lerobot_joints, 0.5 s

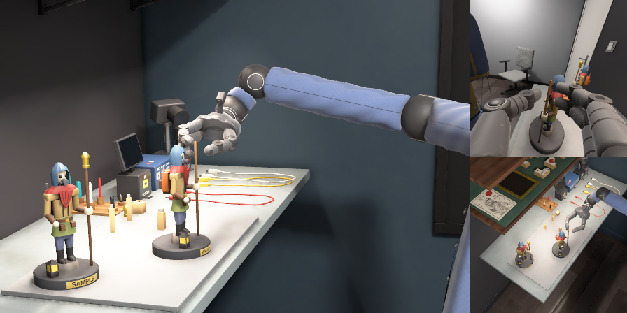R joints 85 50 -72 81 -63 70 124, 813 -197 229, -29 94 -17, 94 31 10, 25, tips 0 -24 177, 15 23 178, -15 23 178. Torso joints 499. Base. Camera -166 1153 548, 54 -82 -20, -84 -55 -2
{"j1.pos": 85.1, "j2.pos": 50.5, "j3.pos": -72.4, "j4.pos": 80.6, "j5.pos": -63.1, "j6.pos": 69.5, "j7.pos": 124.3, "grip.pos": 16, "thumb_x.pos": 0.0, "thumb_y.pos": -24.4, "thumb_z.pos": 176.7, "index_x.pos": 15.2, "index_y.pos": 22.7, "index_z.pos": 178.2, "middle_x.pos": -15.2, "middle_y.pos": 22.5, "middle_z.pos": 178.1, "t1.pos": 498.7, "forward.pos": 0.0, "left.pos": 0.0, "turn_left.pos": 0.0}

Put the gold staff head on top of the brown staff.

{"j1.pos": 85.9, "j2.pos": 50.5, "j3.pos": -73.6, "j4.pos": 79.9, "j5.pos": -63.8, "j6.pos": 70.3, "j7.pos": 123.2, "grip.pos": 16, "thumb_x.pos": 0.0, "thumb_y.pos": -24.8, "thumb_z.pos": 176.7, "index_x.pos": 15.2, "index_y.pos": 23.8, "index_z.pos": 178.4, "middle_x.pos": -15.2, "middle_y.pos": 23.0, "middle_z.pos": 178.0, "t1.pos": 498.7, "forward.pos": 0.0, "left.pos": 0.0, "turn_left.pos": 0.0}
